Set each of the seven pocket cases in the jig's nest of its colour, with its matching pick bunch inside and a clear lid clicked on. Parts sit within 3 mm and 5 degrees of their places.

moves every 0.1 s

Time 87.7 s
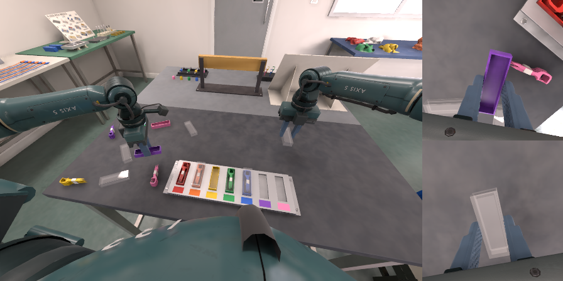C546 R573601355500600500598500479030e601532286 L446601335499600500523500403025e384545295 E513546

R521500503500495500500 L562500486500475499500
R510500502 L561500485500475500500e540506539
R503500501500500499500 L561500485500476500500e543504537
R500500500 L561500486500476499500
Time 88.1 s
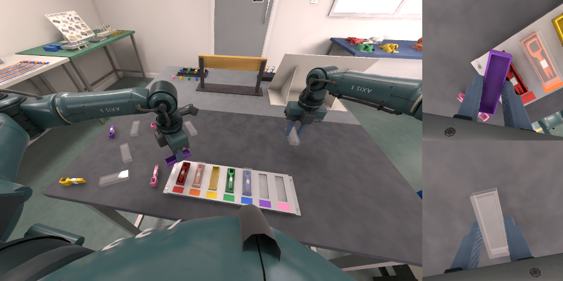C546 R579601356500600500599500483030e602532285 L476601327499600500560500420025e401547311 E513546

L561500486500476499500
L562500485500476499500
L562500485500476499500
L561500486500476500500
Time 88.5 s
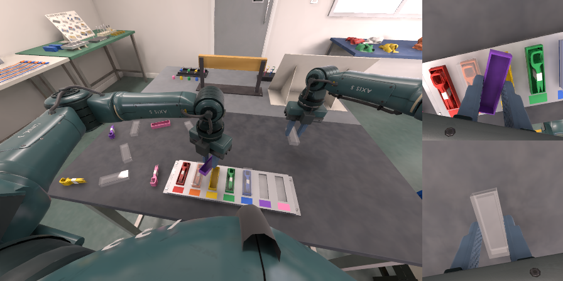C546 R579601356500600500599500483030e602532285 L503601321499600499584500446025e426551323 E513546

L561500486500476500500
L561500486500478499500
L560501486501481499500
L557503486501485499500
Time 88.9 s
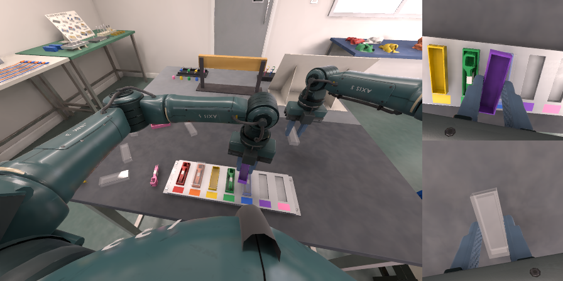C546 R579601356500600500599500483030e602532285 L530601315499600499597501474025e453553325 E513546

L552505488500488499500
L537510492500493500500
L521513496
L508511499
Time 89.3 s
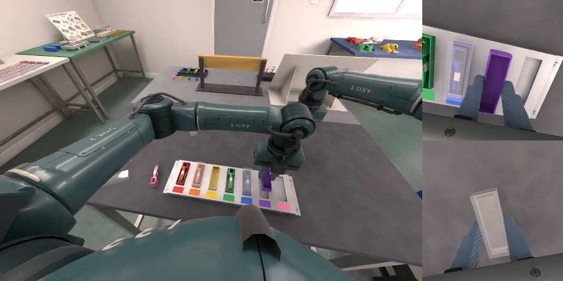C546 R579601356500600500599500483030e602532286 L543606312499600499599501483025e470554321 E513546

L502507500
hold
hold
L499500500500499500500
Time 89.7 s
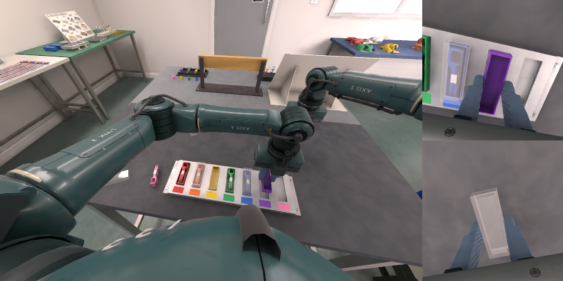C546 R579601356500600500599500483030e602532286 L544607312499600499599501483025e470555321 E513546

hold
L500500501500500500500
hold
L500500500
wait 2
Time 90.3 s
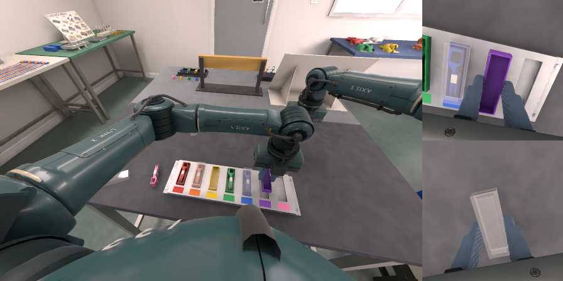C546 R579601356500600500599500483030e602532285 L544607312499600499599501483025e470555321 E513546

L500503498
L499507496
L499510495499500499500
L499512496499499499500
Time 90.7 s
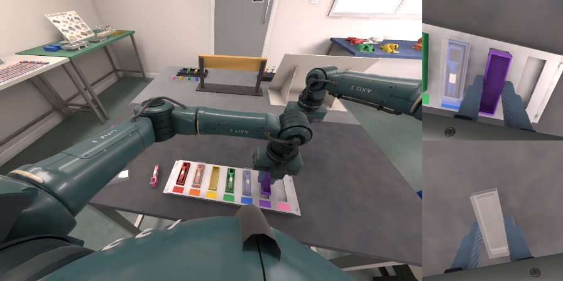C546 R579601356500600500599500483030e602532286 L543609310500600499599500483025e469557321 E513546

L500510498
L500508499
L500507500
L500505500
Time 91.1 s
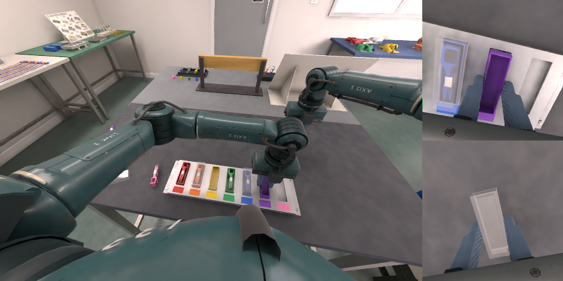C546 R579601356500600500599500483030e602532286 L543613310500600499599500484025e469559320 E513546

L500504500
L500502500500500500510
L500501500500500500509
hold
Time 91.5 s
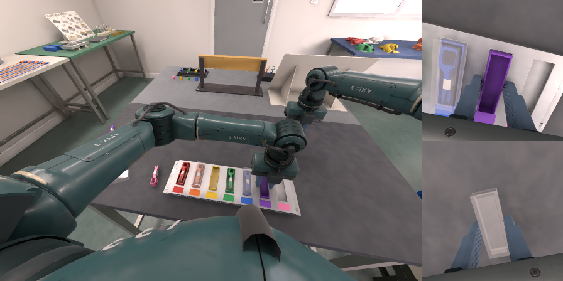C546 R579601356500600500599500483030e602532286 L543614310500600499599500484034e469559320 E513546

hold
L500498500
L500491500
L498482501500500500510
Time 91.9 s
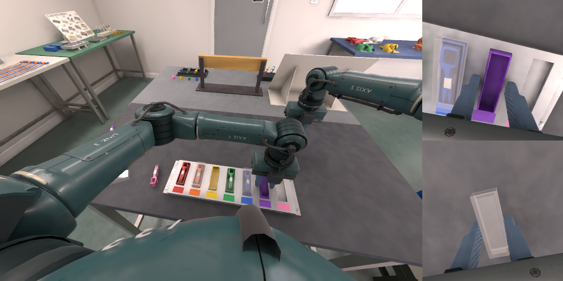C546 R579601356500600500599500483030e602532285 L543614310500600499599500484034e469558320 E513546

L486476506
L471475512500499500500
L457483519500498500500
L449493523500498500500
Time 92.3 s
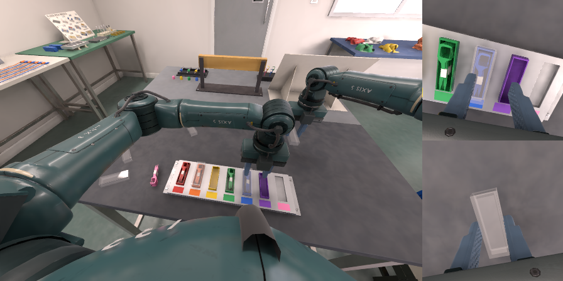C546 R579601356500600500599500483030e602532286 L532603315500600499599500486044e458554324 E513546

L445498525500497501500
L445499525500495501500
L445500525499495500500
L445501525499495500500
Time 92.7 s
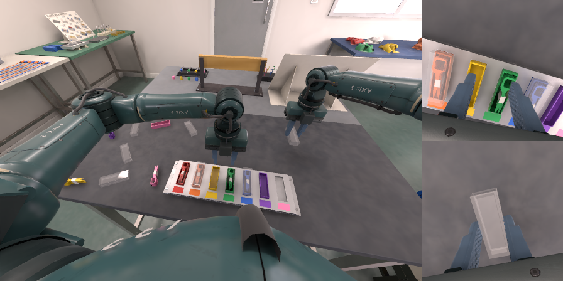C546 R579601356500600500599500483030e602532286 L508603326501600499600499492044e433553324 E513546

L445501525500494501500
L445500525500494501500
L445500525500495501500
L444500525500495501500e458492480
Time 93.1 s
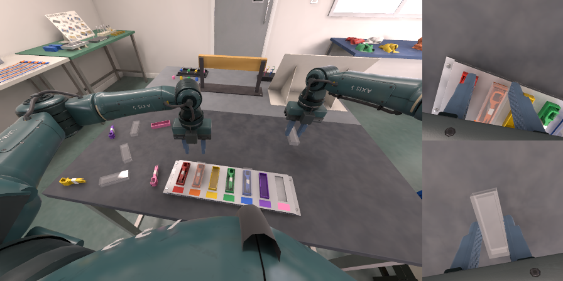C546 R579601356500600500599500483030e602532285 L487603335500600499600500499044e412552317 E513546

L445500525500494500500e462490479
L445500525500494500500
L445500525500495501500
L445500525500495501500
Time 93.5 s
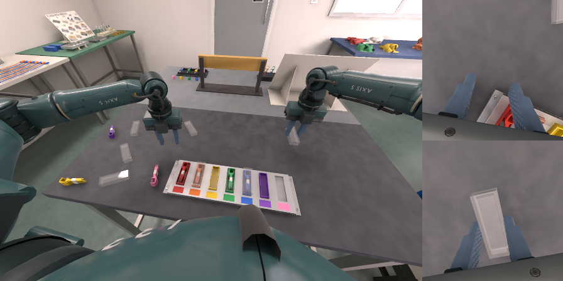C546 R579601356500600500599500483030e602532285 L460603347500600499600500508044e397548308 E513546

L444501525501494501500
L444501525501494500500
L445500525500494500500
L445500525500494501500
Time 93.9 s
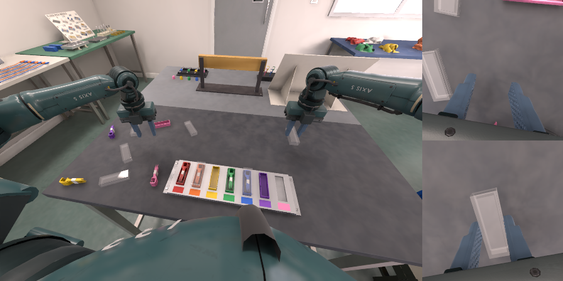C546 R579601356500600500599500483030e602532286 L436603358501600499599500517044e389547301 E513546

L445500525500495501500
L445500525501495501500
L444500525501495501500
L445500524500496500500
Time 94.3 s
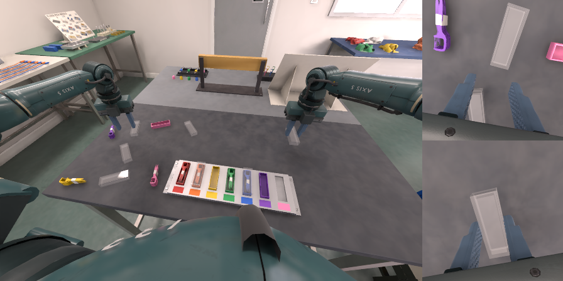C546 R579601356500600500599500483030e602532285 L412603369500600499597500525044e387546299 E513546

L449501523500497500500
L454502521501497501500
L466505516
L479508511
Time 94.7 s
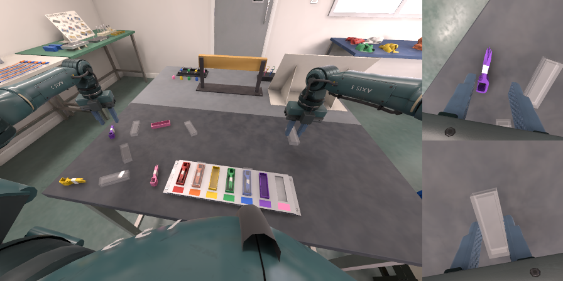C546 R579601356500600500599500483030e602532285 L392604377501600499596500529044e391547303 E513546

L491507506
L498505502
hold
L501501500
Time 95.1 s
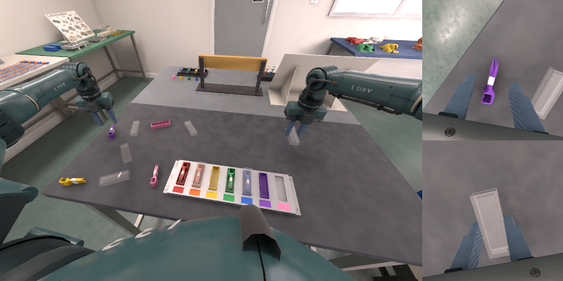C546 R579601356500600500599500483030e602532285 L390607379500600500596500528044e393548305 E513546

hold
hold
L500505498500500500479
L501510496
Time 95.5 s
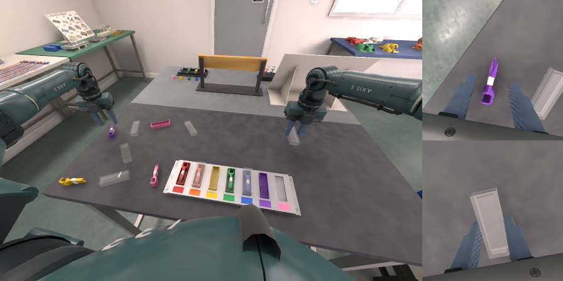C546 R579601356500600500599500483030e602532286 L390607379500600500596500528042e393548304 E513546

L501514495
L500515496499499500500
L500512499
L501509500500500500477
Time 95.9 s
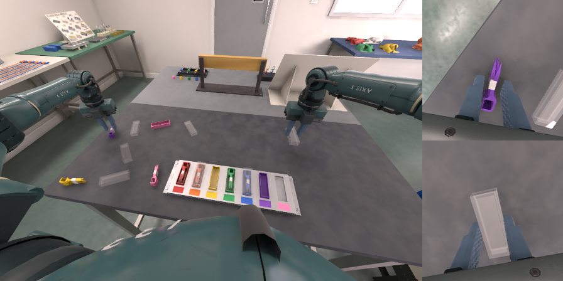C546 R579601356500600500599500483030e602532285 L390613377500600499596500529023e392550303 E513546

hold
hold
hold
L500498500
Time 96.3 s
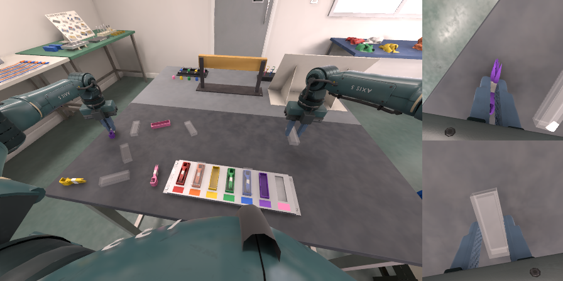C546 R579601356500600500599500483030e602532286 L390614377500600499596500529008e392550303 E513546

L500490500
L501481499
L511471495500502500500e492486493
L523466490500506500500
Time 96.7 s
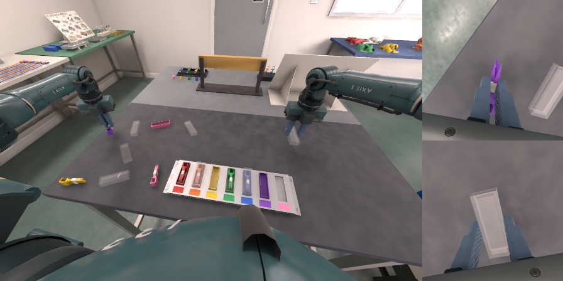C546 R579601356500600500599500483030e602532285 L391609377500600499596500529008e390547302 E513546

L538474482499513500500
L550487476499520499500
L556497474499529499500
L557500473499536499500
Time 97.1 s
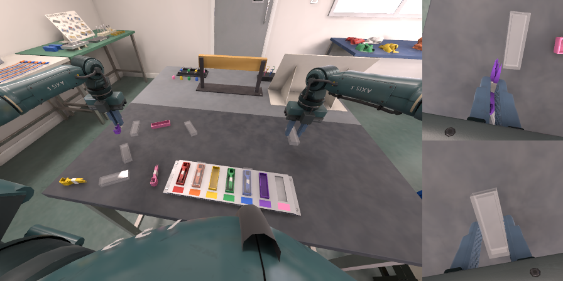C546 R579601356500600500599500483030e602532286 L411599367499600500600501499008e386545297 E513546

L557501473499541499500
L557500473499544499500
L557500474499545499500
L557501474499545499500
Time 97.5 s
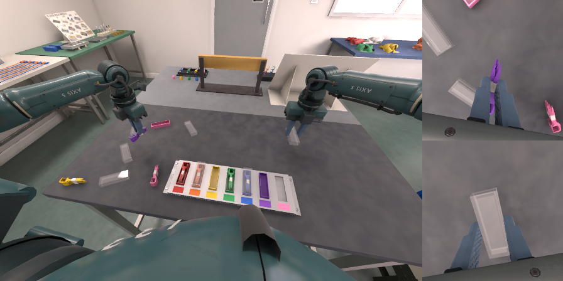C546 R579601356500600500599500483030e602532286 L433599357499600500584500446008e388546299 E513546

L557501474499545500500e516502517
L557501473500545500500e520501520
L557500473500544499500e524501522
L556500474499544499500
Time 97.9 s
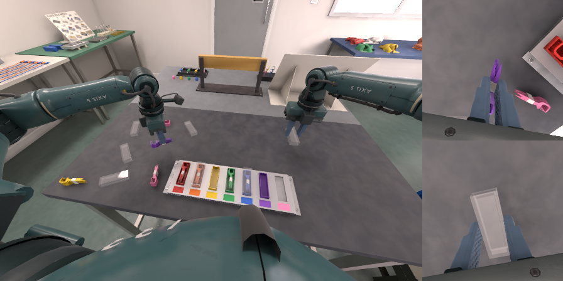C546 R579601356500600500599500483030e602532286 L457600345499600500531500405008e396547307 E513546

L555500474499544500500
L556500474500544500500
L556500474500544499500
L556500474500545499500
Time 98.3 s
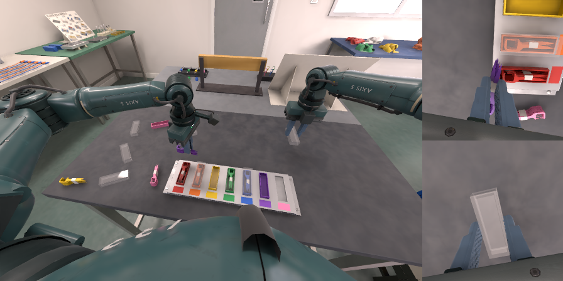C546 R579601356500600500599500483030e602532285 L485599333500600499458499409008e412548318 E513546

L555500474500545500500
L556500474500544500500
L556500474500544499500
L556500474500543499500
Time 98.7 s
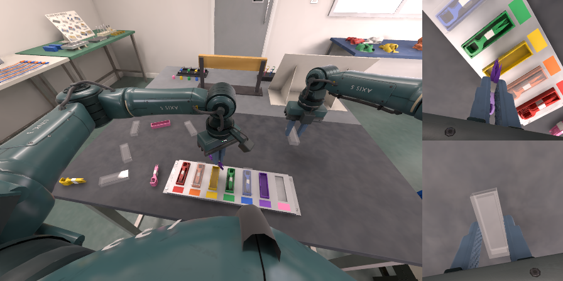C546 R579601356500600500599500483030e602532285 L506599323499600499414499448008e435549325 E513546

L555500473500539500500
L555500474500534500500
L552501476500527499500
L547504478500520499500
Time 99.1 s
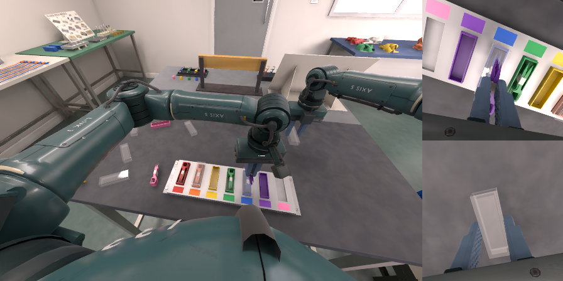C546 R579601356500600500599500483030e602532286 L532600310499600499400499506008e460549325 E513546

L534508484500511500500
L520510490500504500500
L509509496500501499500
L502506499
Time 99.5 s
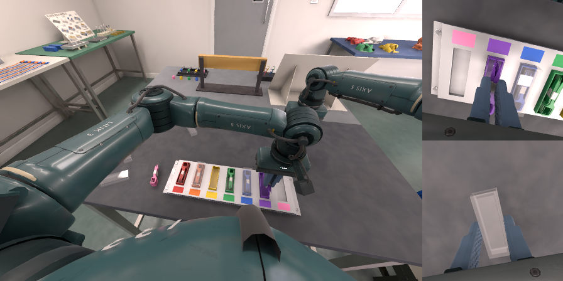C546 R579601356500600500599500483030e602532286 L543603305499600499401500517008e470550322 E513546

hold
hold
hold
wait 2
L501503504
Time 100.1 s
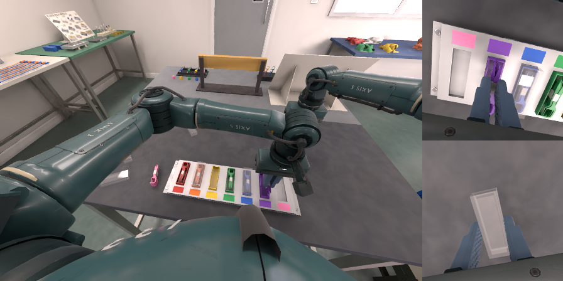C546 R579601356500600500599500483030e602532285 L543604305500600499401500517008e470550322 E513546

L501506507
L501509508
L501510508
L500511505
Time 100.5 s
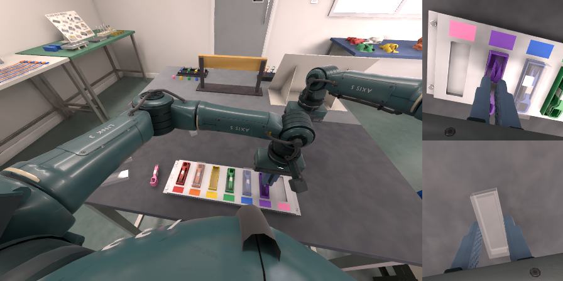C546 R579601356500600500599500483030e602532285 L543608308500600499401500516008e470552322 E513546

L500511501
L500509500
L500507500
L500505500
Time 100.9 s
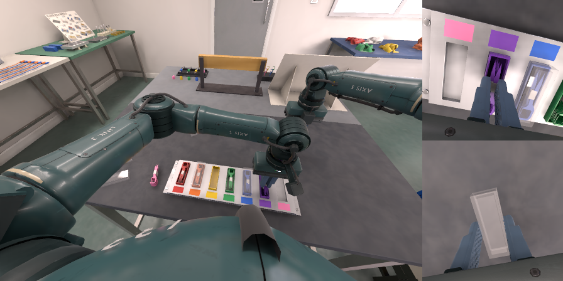C546 R579601356500600500599500483030e602532285 L543612308500600499401500516008e470554321 E513546

L500503500499500501510
hold
hold
hold
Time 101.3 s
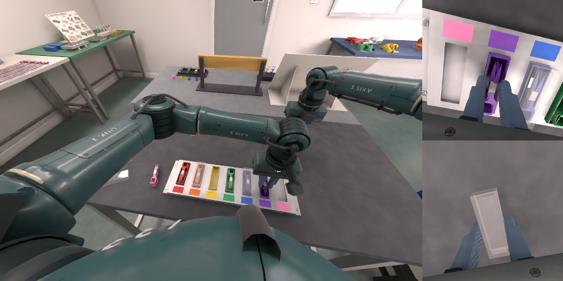C546 R579601356500600500599500483030e602532285 L543612308499600498401499516018e470554321 E513546

L500498500
L500491500
L498483502501500500526
L487480511501498500500
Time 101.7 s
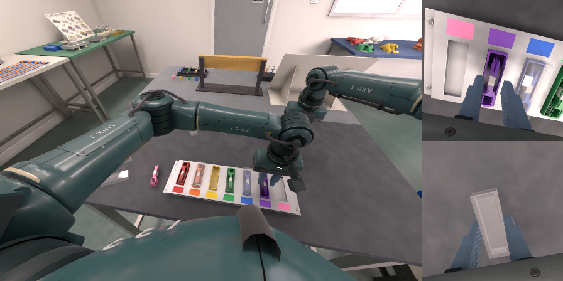C546 R579601356500600500599500483030e602532286 L542607309499600499401499516028e470552322 E513546

L473481522500495500500
L462488531500488500500
L456495536500481500500
L453499538500475500500
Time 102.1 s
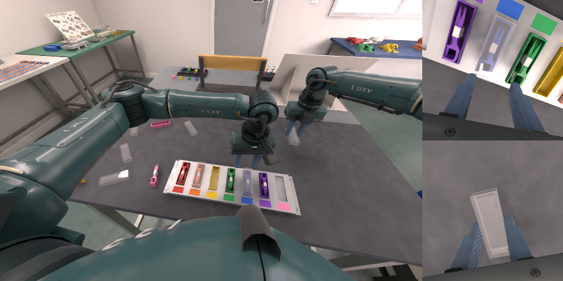C546 R579601356500600500599500483030e602532285 L525603323499600499400499494044e454549325 E513546

L453500538500470500500
L454500538500468500500
L454500538500468500500
L453500538500468501500
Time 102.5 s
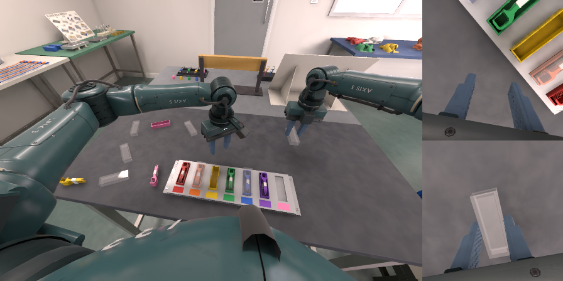C546 R579601356500600500599500483030e602532285 L505603340500600499414499449044e434549325 E513546

L453500538500467501500
L454499538500467500500
L454500538501468500500
L453500538501468501500
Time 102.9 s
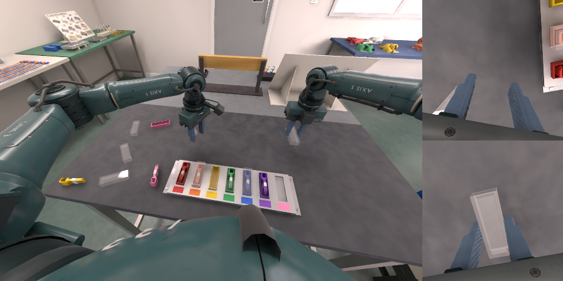C546 R579601356500600500599500483030e602532285 L485603356500600499449499414044e421548321 E513546

L453500538500467501500
L454499539500467500500
L454500538501468500500
L453500538501469501500
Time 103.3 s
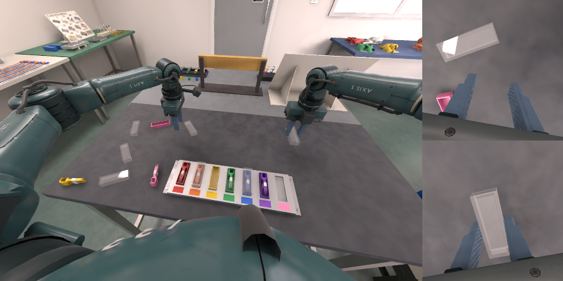C546 R579601356500600500599500483030e602532285 L465603373500600499496499400044e414548319 E513546

L453500538501471501500
L457501536501476500500
L462503532501483500500
L473507523501490501500
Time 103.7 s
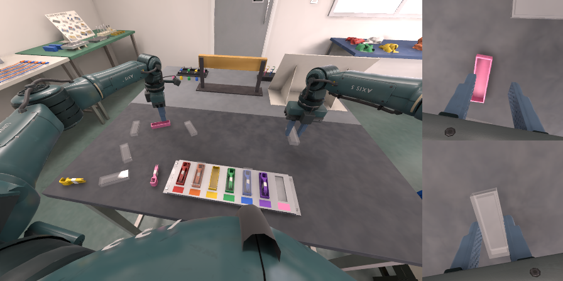C546 R579601356500600500599500483030e602532285 L447604387500600499528499404044e416547320 E513546

L484510514501496501500
L494507506
hold
L501500500
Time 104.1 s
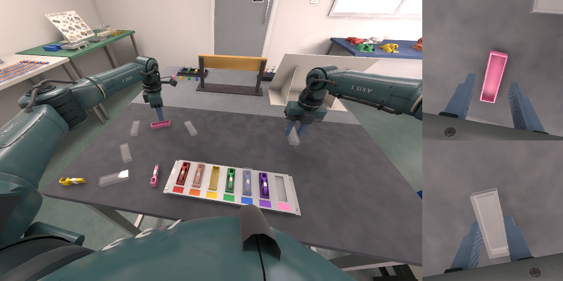C546 R579601356500600500599500483030e602532285 L444606390499600499530500405044e418548320 E513546

hold
L500501500500500500494
L498506499
L495512497500500499500
L494518496
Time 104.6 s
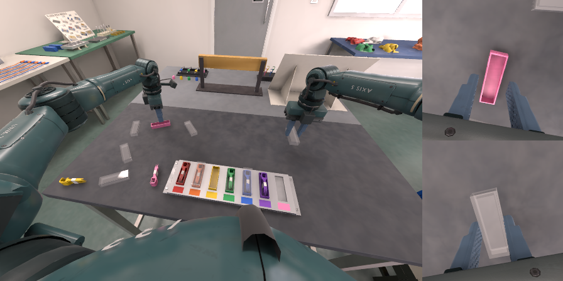C546 R579601356500600500599500483030e602532285 L443609389500600499530499405038e417549320 E513546

L496520497500499499500
L498517499
L500510500500500499483
L500505500
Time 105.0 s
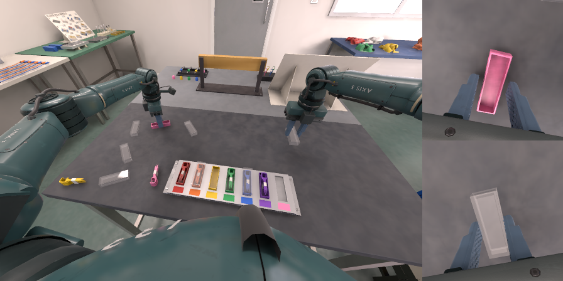C546 R579601356500600500599500483030e602532285 L442616388501600499531499405037e416552319 E513546

hold
hold
hold
hold
L501498500501500500493
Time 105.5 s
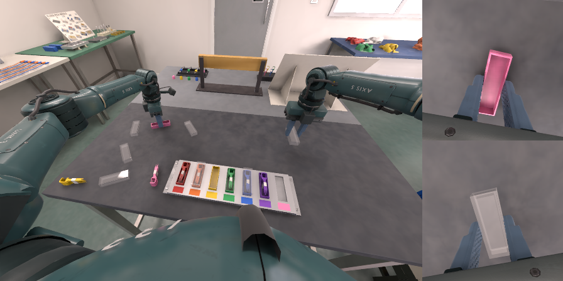C546 R579601356500600500599500483030e602532285 L442616388501600499531499405025e416552319 E513546

L501491500501500500504
L501481499
L509470493499499500500
L519466486499497500500
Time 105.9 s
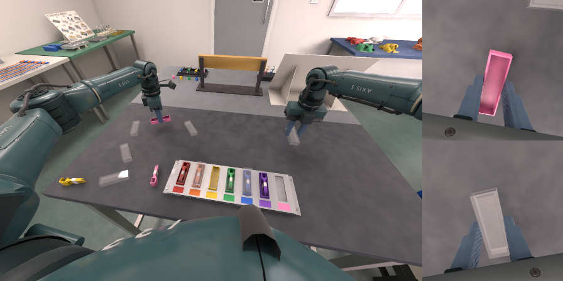C546 R579601356500600500599500483030e602532285 L445606386501600500532499405025e414549319 E513546

L533474477500494500500
L545487469500492500500
L550496466499489500500
L551499465499486500500
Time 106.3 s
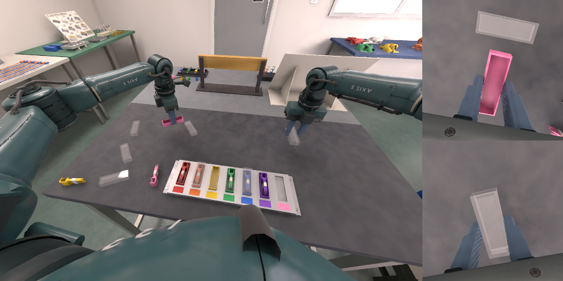C546 R579601356500600500599500483030e602532286 L461601375500600500542500409025e413547318 E513546

L551501465499484500500e513500506
L551501465499484499500
L551500465500484499500
L550500465500484500500
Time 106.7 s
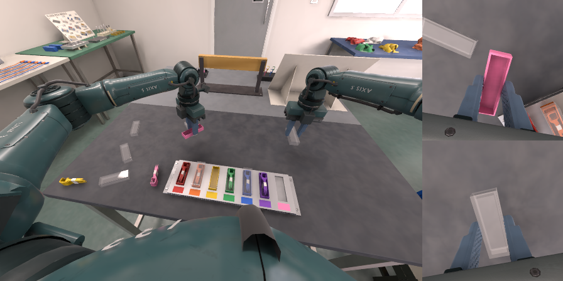C546 R579601356500600500599500483030e602532286 L483601360500600500562500422025e419548321 E513546

L550501465499484500500
L551501466499484499500
L551500466500484499500
L550499466500484500500
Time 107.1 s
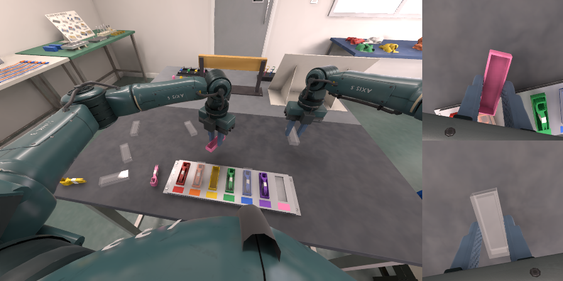C546 R579601356500600500599500483030e602532285 L508601343500600500581500441025e433550324 E513546

L550500465500484500500
L550500465500484500500
L550500466500484500500
L550500466500484499500
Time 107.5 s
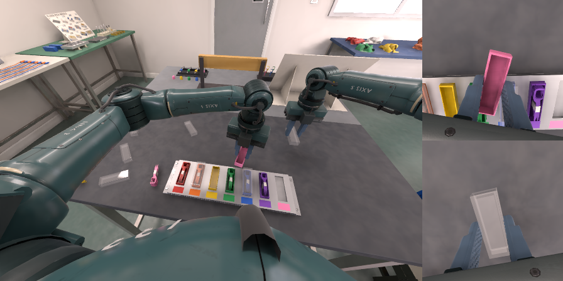C546 R579601356500600500599500483030e602532286 L527601330499600500591500459025e453552325 E513546

L550501465500485499500
L549501466500486500500
L547503468500489500500
L542505471500492499500
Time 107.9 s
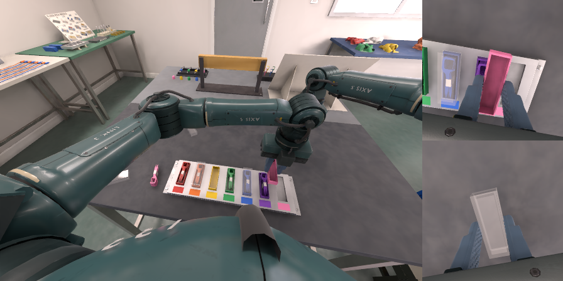C546 R579601356500600500599500483030e602532286 L548602315499600499598501479025e474552320 E513546

L529509480500495499500
L517512489
L507510495
L502506498
